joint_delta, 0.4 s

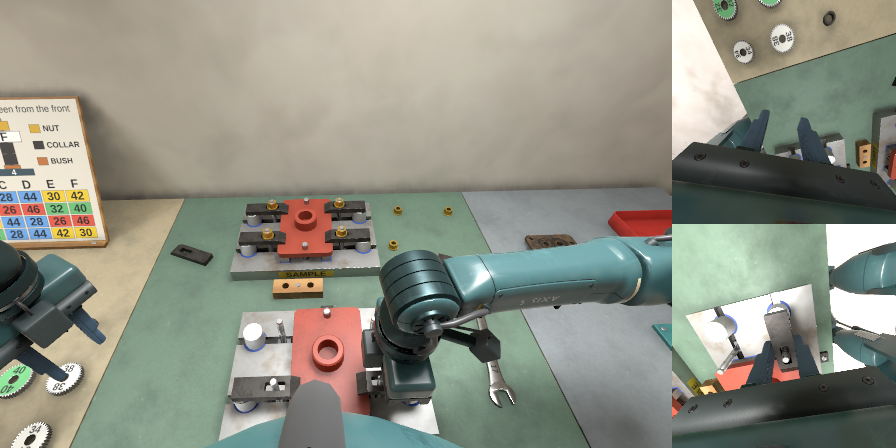R joints 68 35 -91 131 -113 92 6, 287 -90 942, 0 0 -100, -100 2 0, 28. L joints 78 82 -84 134 -96 87 -68, 315 308 1012, 0 0 -100, 86 -50 0, 41. Torso joints 474. Base. Camera 112 -4 1407, 72 -4 -69, -5 -100 0

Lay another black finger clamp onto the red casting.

R492502492496486493496488 B500500500
